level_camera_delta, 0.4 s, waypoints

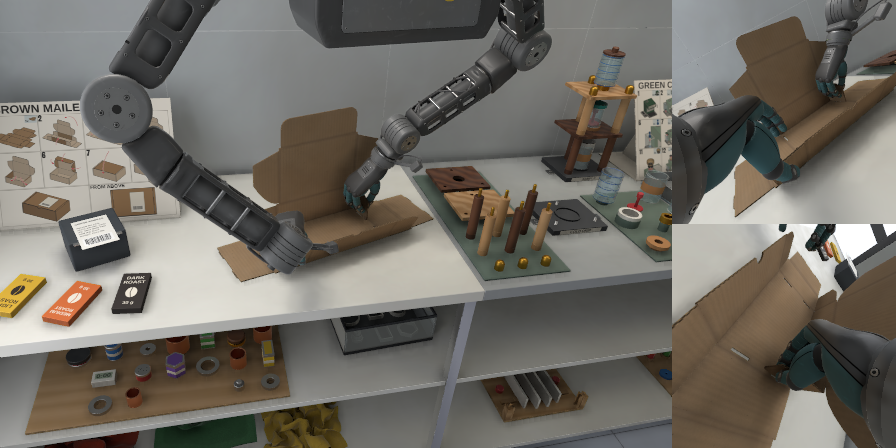R 103 726 1189, 5 95 31, -88 19 -43, 0, tips 14 38 124, 21 50 124, 5 49 123, -12 52 120. L -48 686 956, 10 88 46, 19 43 -88, 60, tips 15 -9 124, 21 -84 125, 4 -84 125, -12 -85 122. Base. Camera 762, 3 55 84, 100 -5 0

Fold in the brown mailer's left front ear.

R502508501500500499500t504528487i499488494m500493497r500500500 L495506503500501502501t500500500i500500500m500500500r500500500 B500500500
